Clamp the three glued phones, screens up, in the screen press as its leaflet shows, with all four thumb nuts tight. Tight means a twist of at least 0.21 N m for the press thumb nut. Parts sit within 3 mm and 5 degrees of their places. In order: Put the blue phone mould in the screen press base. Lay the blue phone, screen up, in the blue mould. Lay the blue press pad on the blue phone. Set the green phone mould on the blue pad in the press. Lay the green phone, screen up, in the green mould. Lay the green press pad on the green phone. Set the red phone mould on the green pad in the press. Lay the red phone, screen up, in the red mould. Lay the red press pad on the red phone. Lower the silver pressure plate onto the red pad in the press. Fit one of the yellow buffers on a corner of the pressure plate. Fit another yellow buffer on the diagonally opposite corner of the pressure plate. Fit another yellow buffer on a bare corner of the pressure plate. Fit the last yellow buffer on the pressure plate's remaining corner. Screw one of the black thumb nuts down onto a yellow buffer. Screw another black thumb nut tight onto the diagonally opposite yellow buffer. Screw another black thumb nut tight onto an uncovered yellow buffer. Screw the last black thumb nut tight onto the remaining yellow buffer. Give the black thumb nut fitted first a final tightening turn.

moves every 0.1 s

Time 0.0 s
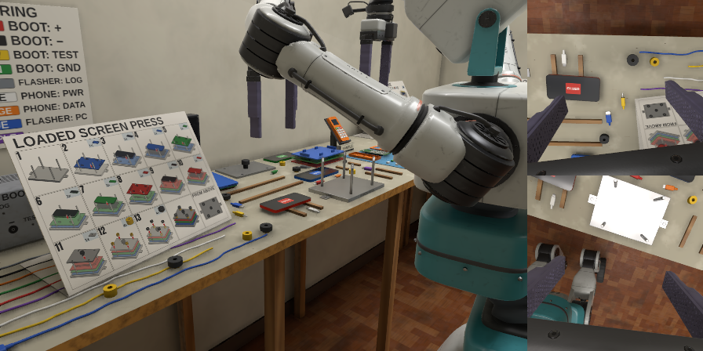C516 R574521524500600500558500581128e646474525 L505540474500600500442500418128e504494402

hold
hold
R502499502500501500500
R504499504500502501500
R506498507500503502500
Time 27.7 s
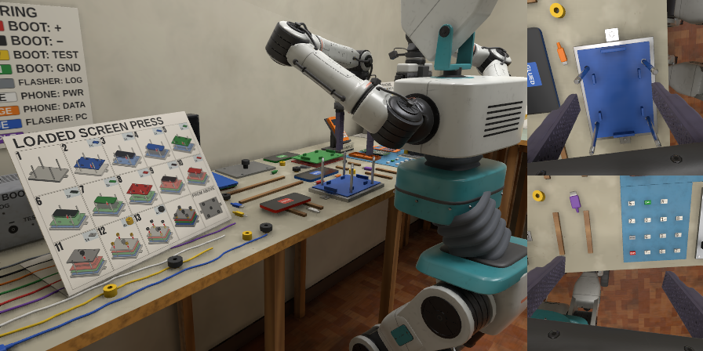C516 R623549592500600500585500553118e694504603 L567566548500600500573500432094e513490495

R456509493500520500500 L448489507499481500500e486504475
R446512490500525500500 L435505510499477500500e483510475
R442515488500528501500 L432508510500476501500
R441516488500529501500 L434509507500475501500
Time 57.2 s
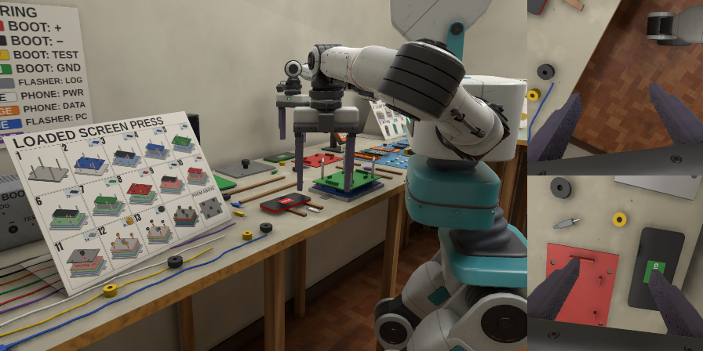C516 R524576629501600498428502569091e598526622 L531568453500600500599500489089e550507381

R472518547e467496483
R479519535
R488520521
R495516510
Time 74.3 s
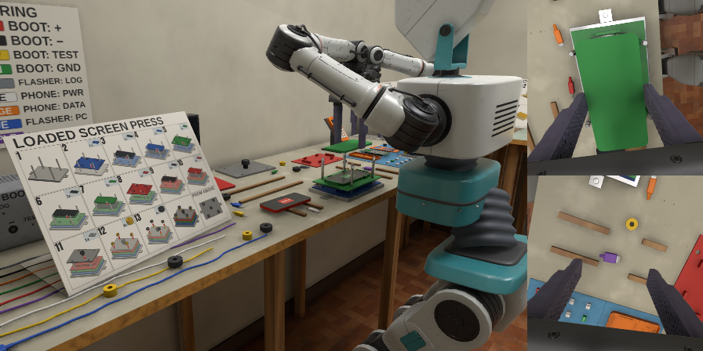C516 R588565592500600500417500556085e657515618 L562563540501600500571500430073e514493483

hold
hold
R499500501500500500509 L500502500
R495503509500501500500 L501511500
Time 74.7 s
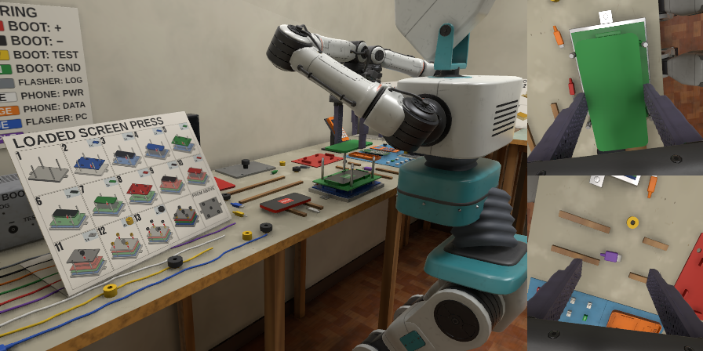C516 R589565593500600500417500557085e658515617 L563563541500600500571500429073e514493483

R488507518500502500500 L501523500
R479510530500503500500 L500533502
R473512541500504500500 L499538503
R468516549500506500500 L499531502
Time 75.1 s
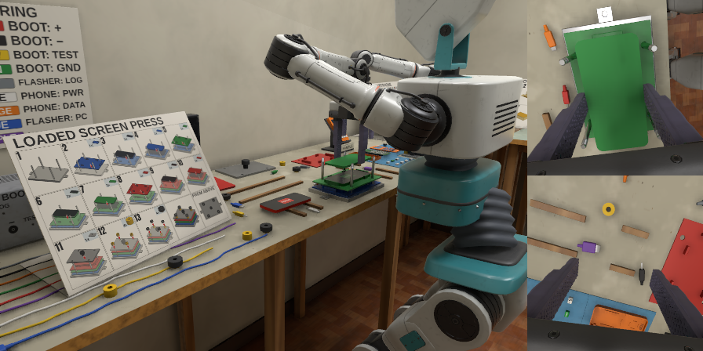C516 R580569605500600499420500560094e653518618 L563577542500600500571500429073e512499487

R466519552501506500500e473505497 L500521500
R466518553501506501500e469503495 L500512499
R467516553501506501500 L500507499
R472519546502506501500
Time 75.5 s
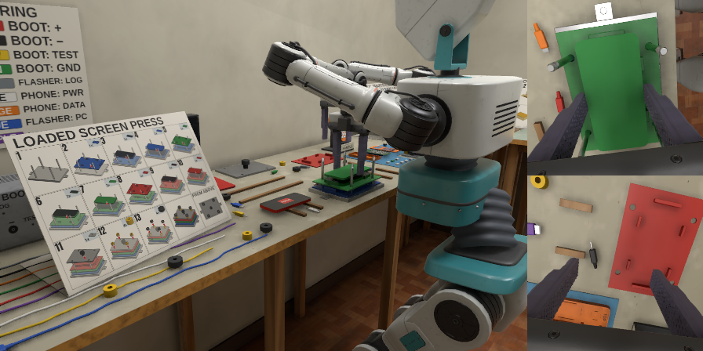C516 R567575625500600499425501566094e638521615 L563583541500600500571500429073e511502488

R476521537502505501500
R485521523
R493518509
R498511502
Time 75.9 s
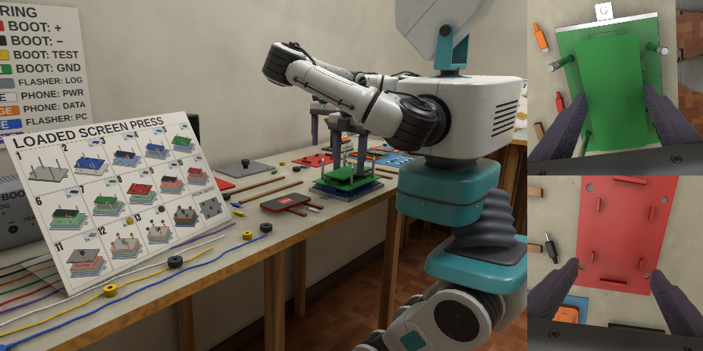C516 R559585639500600499429501570094e629525612 L563583541500600500571500429073e511502488

hold
hold
hold
L500501499
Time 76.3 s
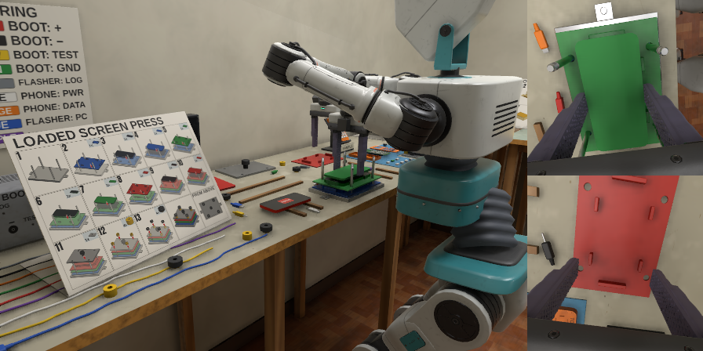C516 R559586639500600500429500570094e629526613 L563583541500600500571500429073e511502488

L499503498
L499505498
L499505499
L499503499
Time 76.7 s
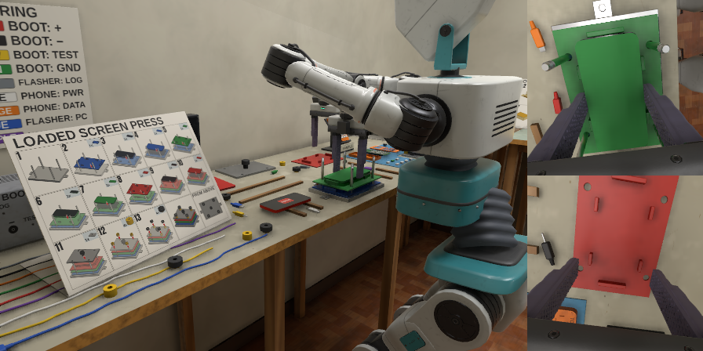C516 R559586639500600500429500570094e629526613 L562585541501600500571500429073e510503488

L500502499
L500502499
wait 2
R500500500 L499502499500500500514
L499502499500500500512
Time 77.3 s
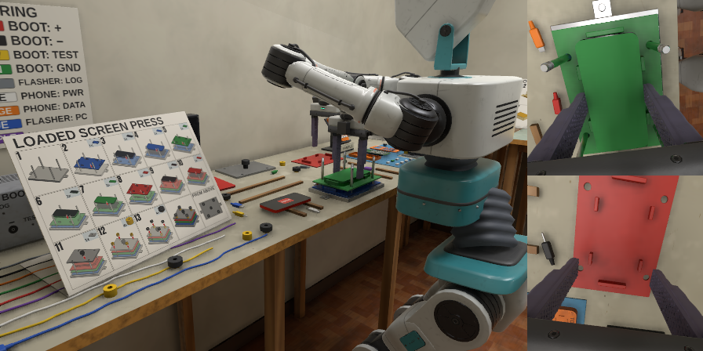C516 R559586639500600500429500570094e629526613 L562586541500600500571500429073e511503488

hold
hold
R500502500 L500498500
R499510499500501500500 L500488501e502492497
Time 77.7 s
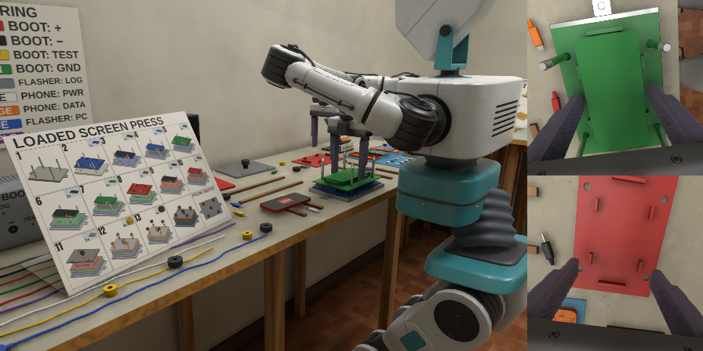C516 R559586639500600500429500570094e629526613 L562586540500600500571500429085e510503488

R499519499 L499476501500499500504e503487494
R499520499 L498461500500497500500e504483489
R499517500 L495453497500492500500e504480484
R499511499 L488465489500476500500e501482476
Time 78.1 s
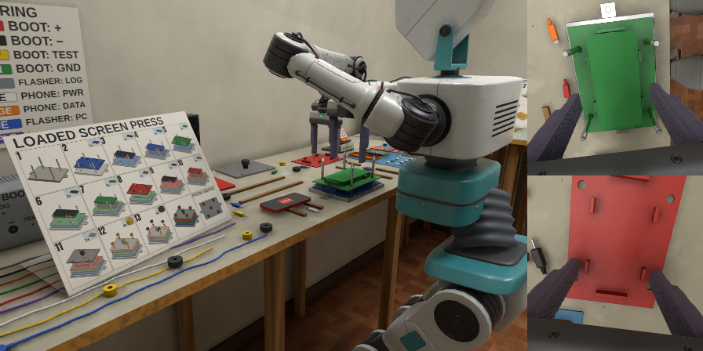C516 R559594638500600500430500571094e629529613 L561570540500600500575500434089e512496483

R499506500500500500471 L479482482500459500500e497486468
L473494479499451500500e494491464
L471499479499450499500e494495464
L471502480499450500500e495497465
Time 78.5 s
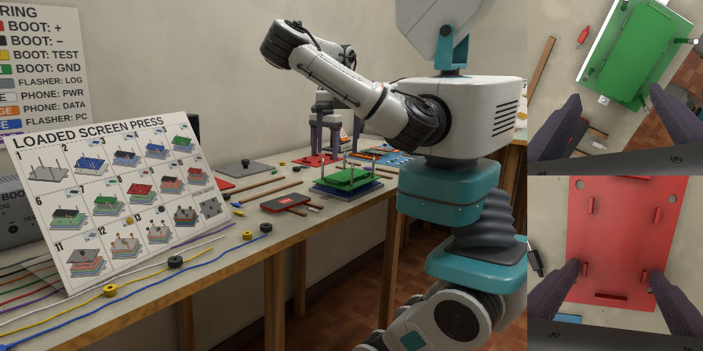C516 R558596638500600500430500571084e629530613 L550566532501600500600499496089e510492468

L471502480499450500500e498498467
L472501480499450500500
L472501479500450501500
L472504478499450501500
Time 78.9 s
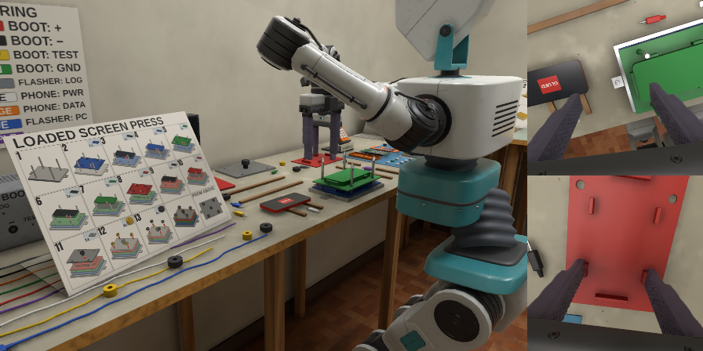C516 R558596638500600500430500571079e629530613 L538566522501600501574499567089e509492452

L471508478499450500500e501504470
R500501500 L471511479499450500500
L471512479499450501500
L471514478499450501500e496519474
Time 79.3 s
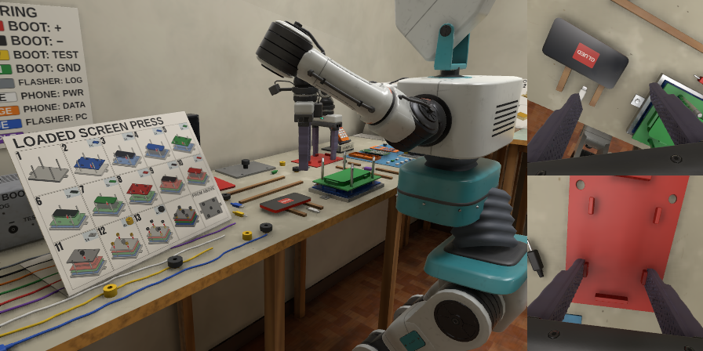C516 R558596638500600500430500571079e629530613 L525571513501600501507499600089e509496439

L471516478499451500500e494527474
L474519480499455500500e495528478
L478521483499461501500e495529482
L486521490499474501500
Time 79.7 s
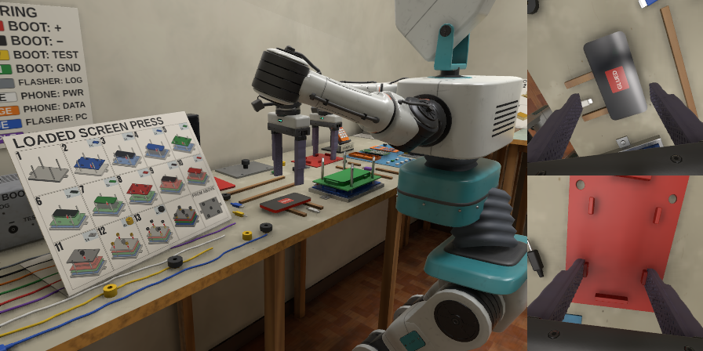C516 R558596638500600500430500571079e629530613 L514579504501600501442500581089e507508429

L493520495500487501500
L497512498
L499504500500499500500
hold
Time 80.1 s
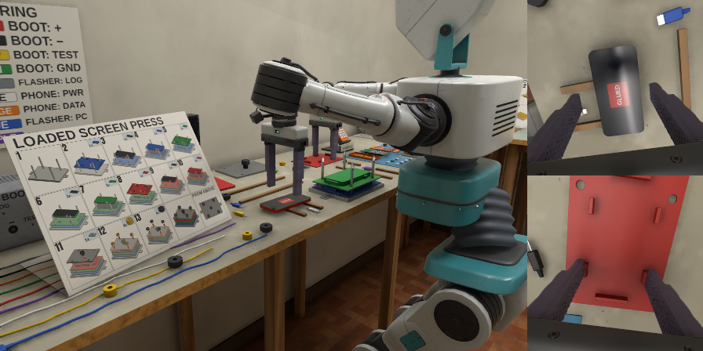C516 R558596638500600500430500571079e629530613 L512584502500600501433499574089e506512427

hold
R500491499 L503510505500500500496
R500479496 L506519509
R502468483e508482502 L504521507
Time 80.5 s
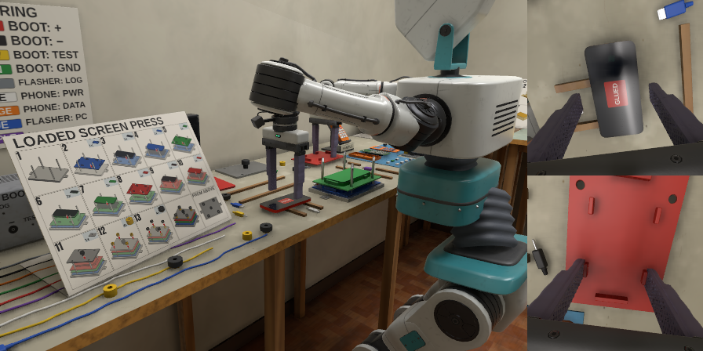C516 R558592638500600500430500571079e629528613 L513589504500600500432500574085e505512430

R504464467 L500519503
R507465454 L499513500e497510502
R508468445 L499507500500500500476e498508500
R510472441 L500503500e499505500
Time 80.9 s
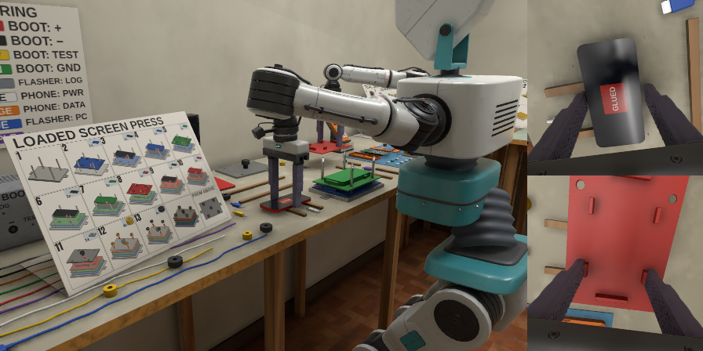C516 R561579622500600501430499571079e636521614 L513594505501600500432500574075e504514432

R510474439
R508477437 L500501500
R507481435e492485494 L500501500500500501492
R506488433
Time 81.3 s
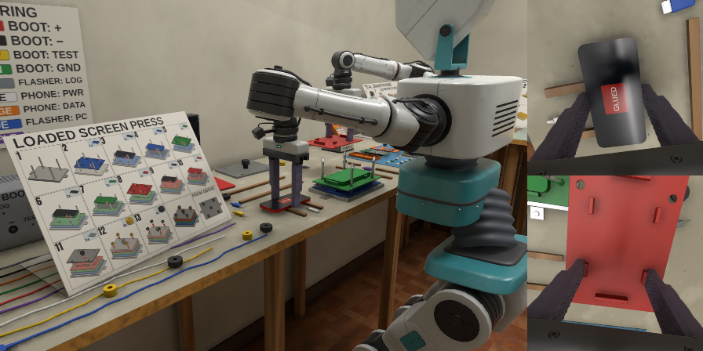C516 R565567592500600501430499571079e635515613 L513595505501600500432500574068e504515432

R505493431
R506496432
R506498436e477489486
R505501444e478490485
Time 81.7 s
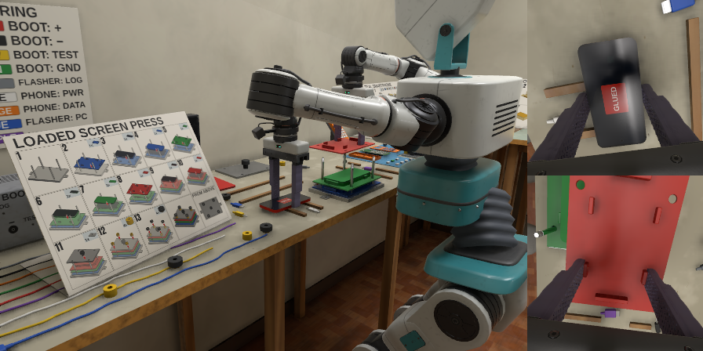C516 R568565563500600501430499571079e626510608 L513595505501600500433500574068e504515432

R504504454
R502506469
R501507483
R500506491
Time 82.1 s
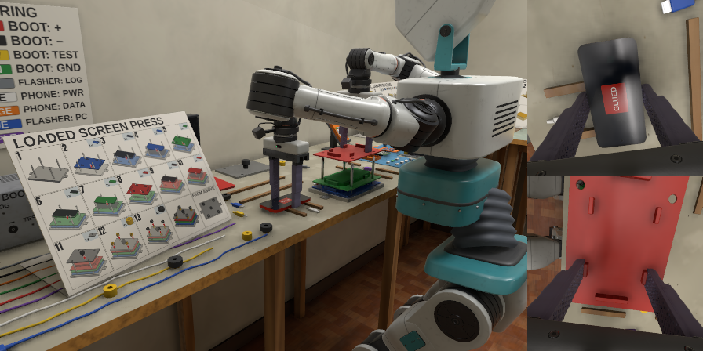C516 R569567549500600501430500571079e620509604 L513595505500600500433500574068e504515432

R500504496
R500502498
hold
R500500500
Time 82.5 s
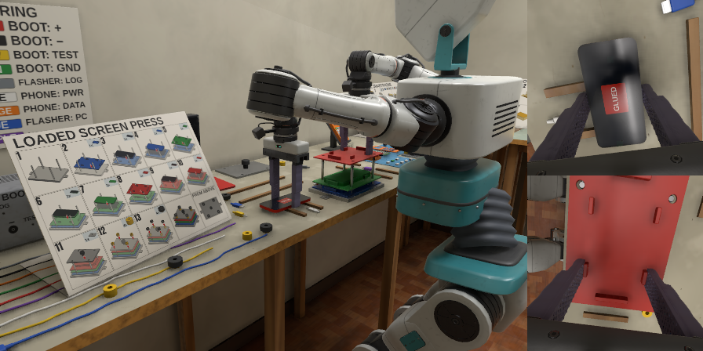C516 R569569548500600500430500571079e619509603 L513595505500600500433500574068e504515432

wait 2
R500500500
R500501500
R500503500
R500504500
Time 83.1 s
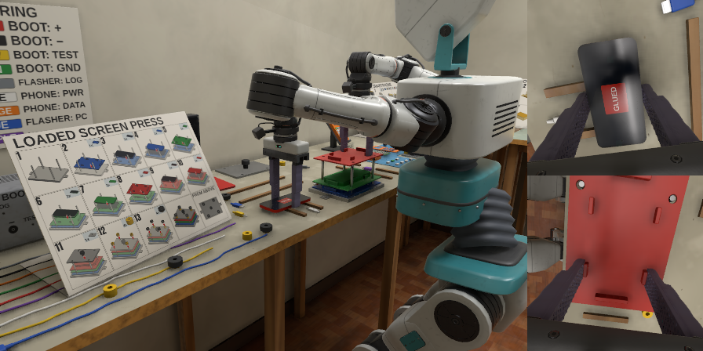C516 R569570548500600500430500571079e619510603 L513595505500600500433500574068e504515432

R500505500
R501506500
R501506501
R500505501
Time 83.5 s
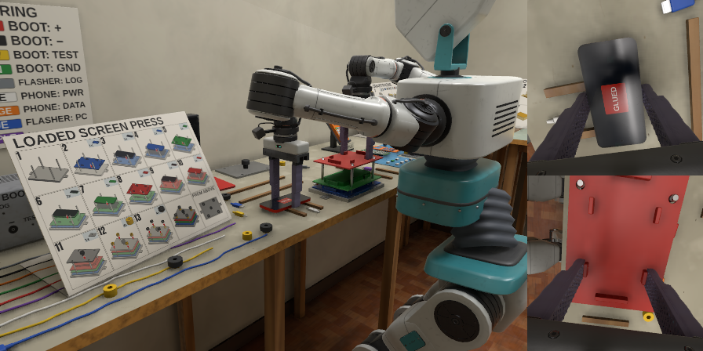C516 R569572548500600500430500571079e619511604 L513595505500600500433500574068e504515432

R500505501
R501505501
R500500500500500500500 L500500500500500500500
hold
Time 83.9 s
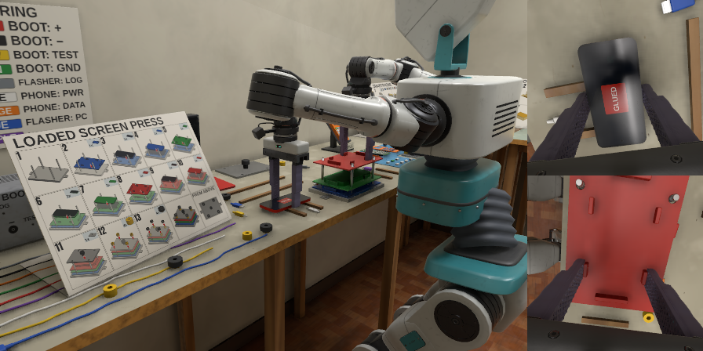C516 R569573548500600500430500571079e619512604 L513595505501600500432500574068e504515432

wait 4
R501500501
hold
R500501500
hold
R499502500
R500502500
R500503500
hold
hold
R499501500500500500500
hold
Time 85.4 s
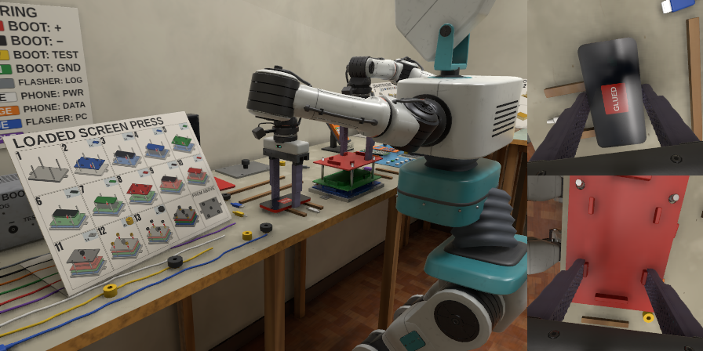C516 R569573548500600500430500571079e619512604 L513595505501600500433500574068e504515432

hold
hold
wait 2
R499500499
R499501499
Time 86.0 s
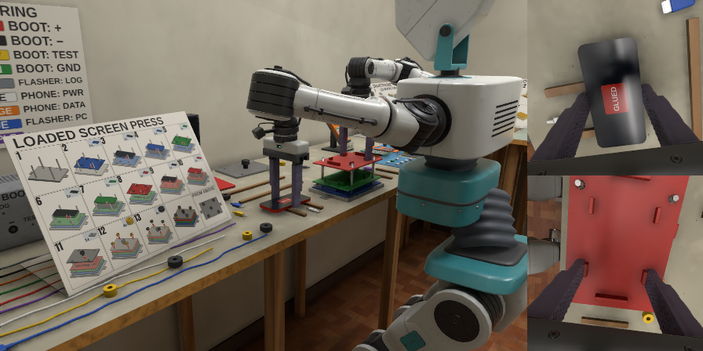C516 R569574548500600500430500571079e618512604 L513595505501600500433500574068e504515432

R500501499
R500501499
R500502499
R500503500
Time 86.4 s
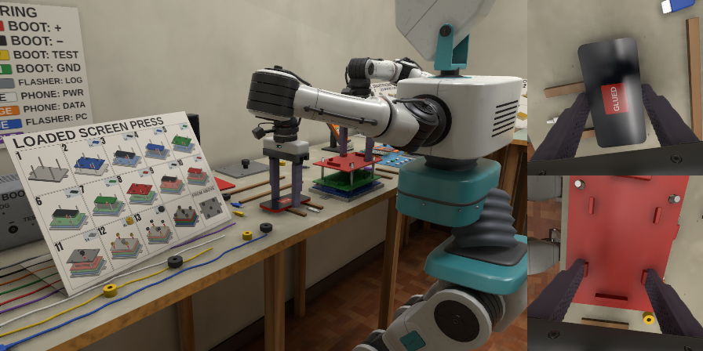C516 R569574547500600500430500571079e618512604 L513595505501600500433500574068e504515432

R500504500
R500505501
R500506500
R500505499
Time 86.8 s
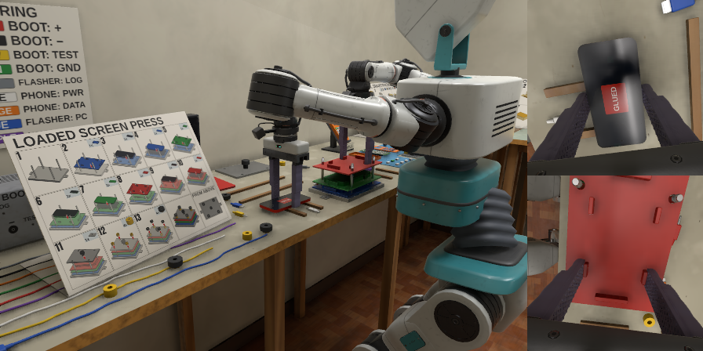C516 R569577548500600500430500571079e618513604 L513595505501600500433500574068e504515432

R500505499
R500505500
R500505500
R500505500
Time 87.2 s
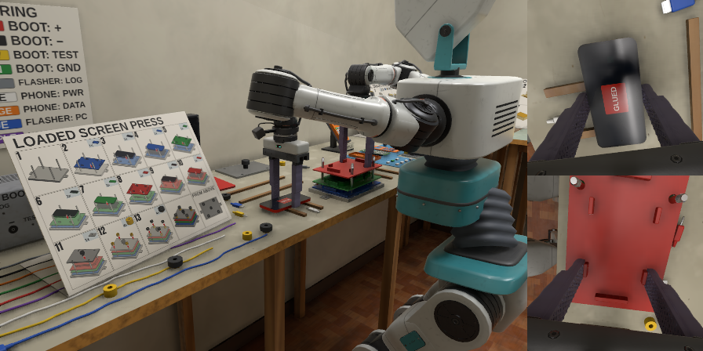C516 R569579547500600500430500571079e618515604 L513595505501600500432500574068e504515432

R500505500
R501504500
R501504500
R500505500
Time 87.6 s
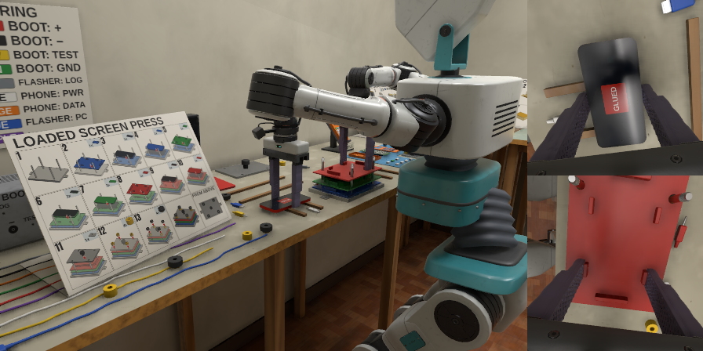C516 R569581547500600500430500571079e618516605 L513595505501600500432500574068e504515432

R499505500
R499505499
R500504499
hold
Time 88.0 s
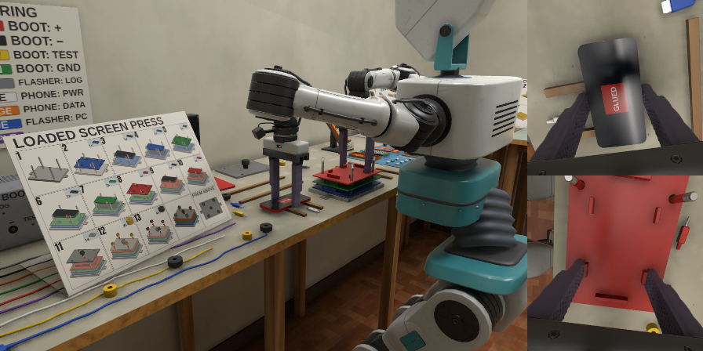C516 R569583547500600500430500571079e617517605 L513595505501600500433500574068e504515432

hold
hold
R500500500500500500514
R500500500500500500512
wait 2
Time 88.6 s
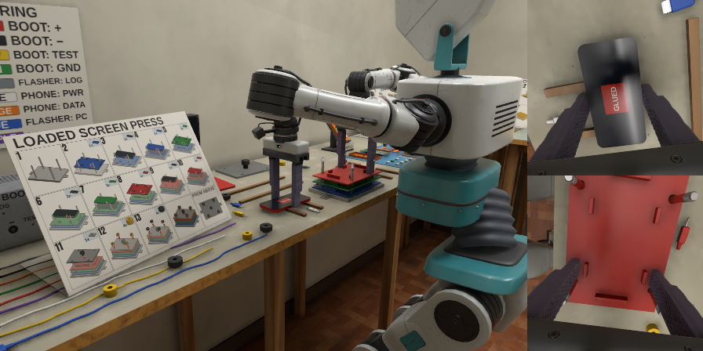C516 R569583547500600500430500571092e617517605 L513595505501600500433500574068e504515432

hold
hold
R500495500 L501495500500501500500
R500486500 L502485501500503500500
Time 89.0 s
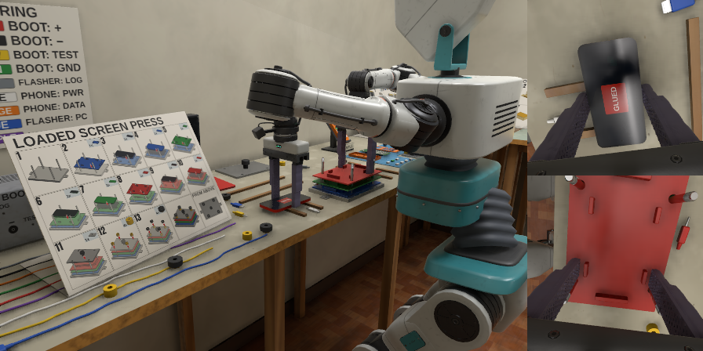C516 R569583547500600500430500571091e618517605 L513594505501600500433500574068e504515432

R500473500 L507477504500512500500
R501461501 L514472507500525500500
R509459507 L519473509500536500500
R522466517e526483510 L522476513500543500500e500485516
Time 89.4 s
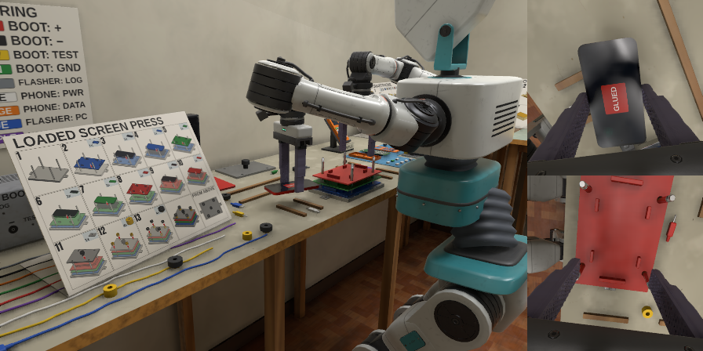C516 R570568548500600500430500571091e620510604 L518583508500600500462500593068e504511435

R535482527 L523478514500546500500e500485519
R543499533 L523479513500547499500e500487518
R543509533 L523480513500547499500e500489518
R539510529 L523480514500547499500e501489521
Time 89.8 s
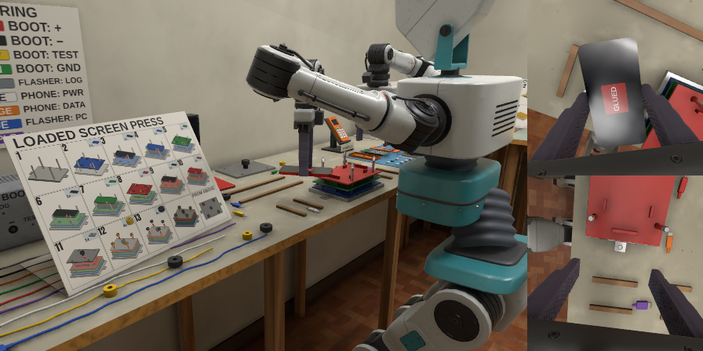C516 R587565562499600500430499571091e640511614 L528574514500600500533500595068e504505443

R532508523 L524482514500548500500e501490522
R523506517 L524483514501548500500e501492522
R514504511 L524487513501548499500e501494523
L523492512500548499500e500497524
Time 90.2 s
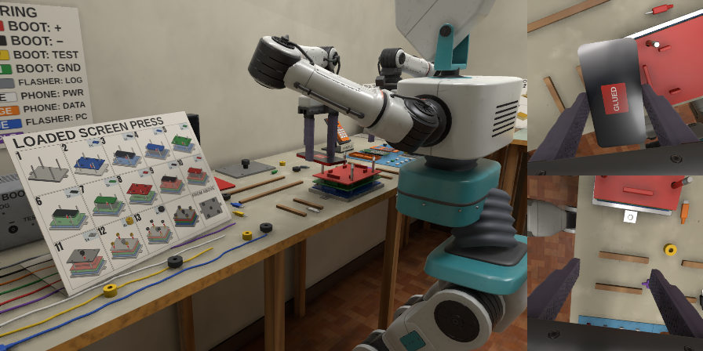C516 R598567569499600500430500571091e655515617 L539566520500600500588500548068e504501453

R501501501 L523495512500547499500e501499525
L523497513500547499500e501500526
L522497513501546500500e502501526
L521496513501542500500e503501524
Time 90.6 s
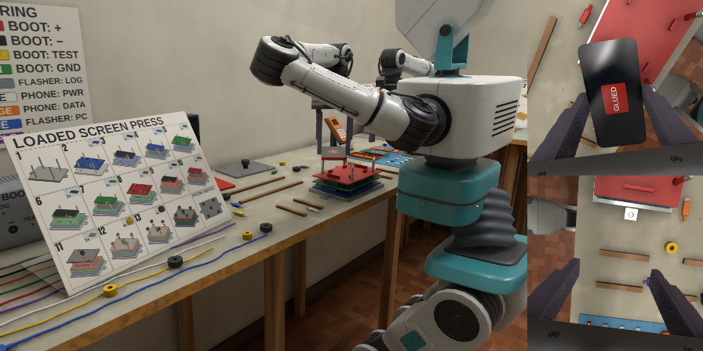C516 R598567570500600500430500571091e655515617 L549565526500600500598500478068e505500465

L517496510500533499500e503501520
L511497507500523499500
L506499503500514500500
hold
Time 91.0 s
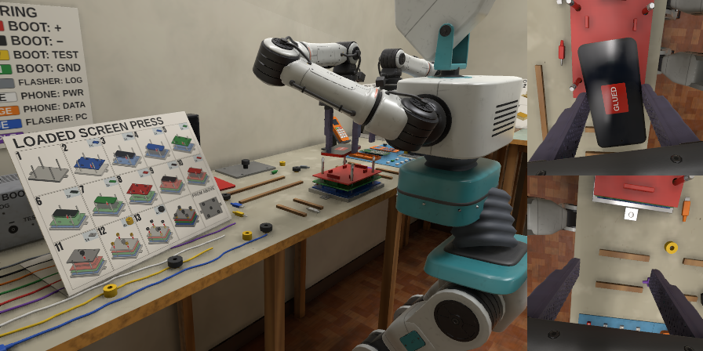C516 R598568570500600500430500571091e655515617 L555564529500600499582499443068e506501472

hold
hold
B500500495
L500499500 B500500481
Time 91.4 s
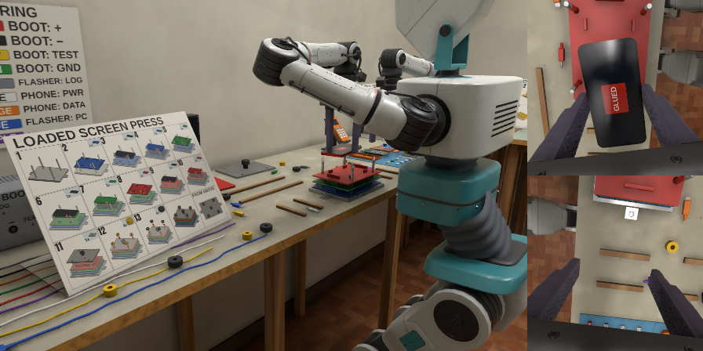C516 R599568570500600500431500572091e655515617 L555564530500600499581499442068e506501473

R501500500 B500500463
L501499501 B500500451
B500500451
B500500460
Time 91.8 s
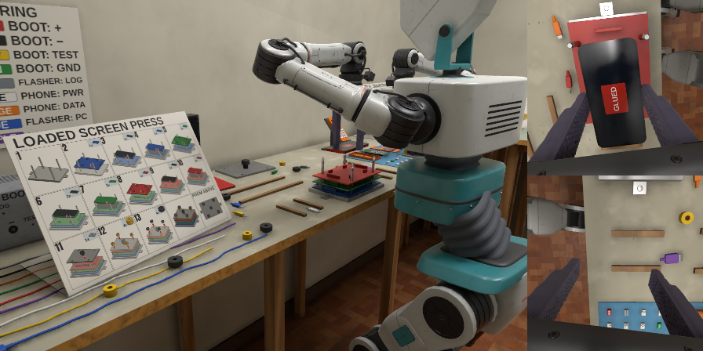C516 R611568573500600500441500581091e672515612 L562564540500600499573499431068e505501489

B500500478
hold
L499500499
hold
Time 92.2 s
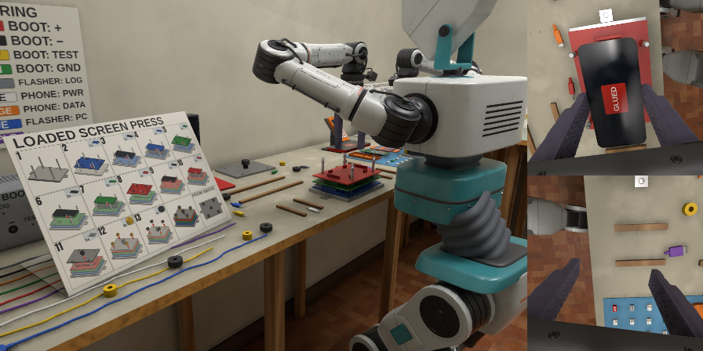C516 R612568573500600500443500582091e676515610 L562564541500600499571499430068e505501493

hold
L500501500
L500509500
L500519500
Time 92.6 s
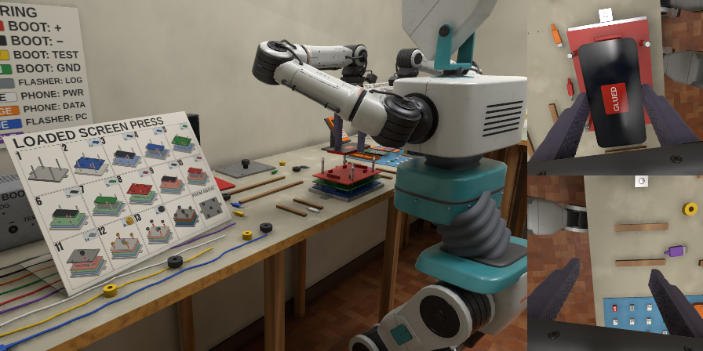C516 R613568573500600500443500582091e676515610 L562567541500600499571499430068e504502493

L499527500500501500500
L499529500
L499524500
L500515500
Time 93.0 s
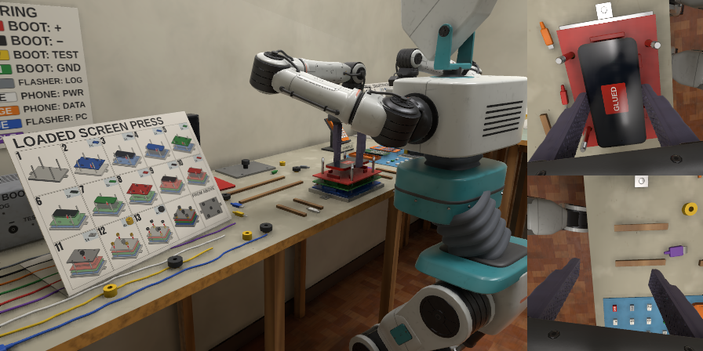C516 R612568573500600500443500582091e676515610 L562578541500600499570499429068e503507495

L501508500
L501505500
hold
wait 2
L500500500
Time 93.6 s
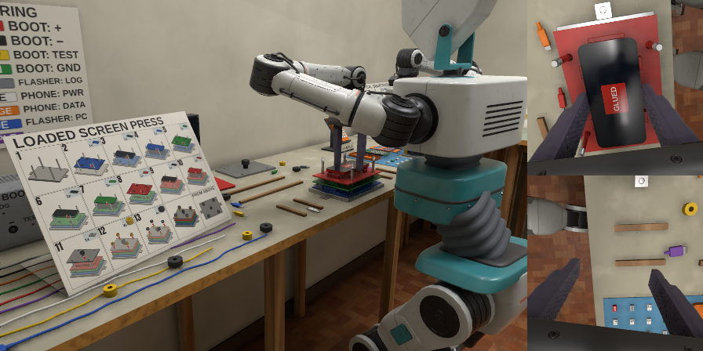C516 R613568573500600500443500582091e676515610 L562580541500600499570499429068e502508496

L500501500
L500502500
L501503500
L501504500
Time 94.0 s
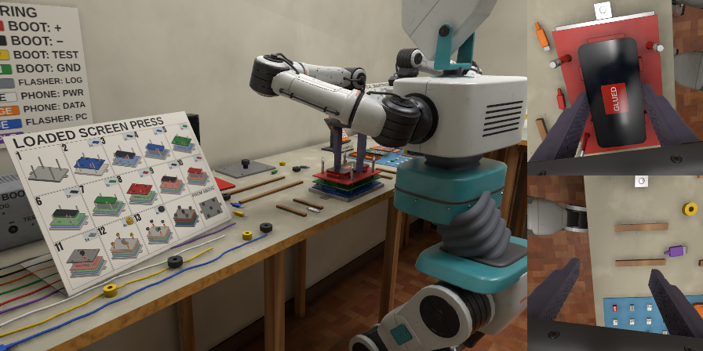C516 R613568573500600500443500582091e676515610 L562581541500600499570499429068e502509496

L501504500
L501505500
L500505500
L500503500
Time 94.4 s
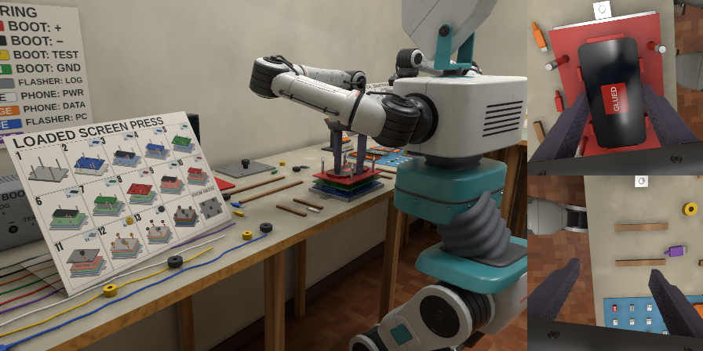C516 R613568573500600500443500582091e676515610 L563583541500600499570499429068e502510496

L500501500
hold
hold
L500500500500499500514
L500500500500499500512
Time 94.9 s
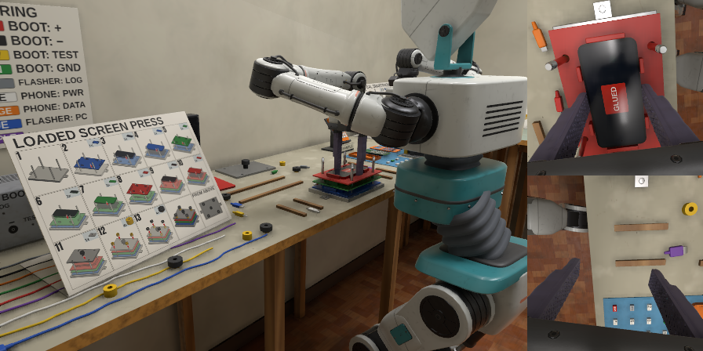C516 R613568573500600500443500582091e676515610 L563583541500600499571500430068e502510496

L500500500500500500500
hold
hold
hold
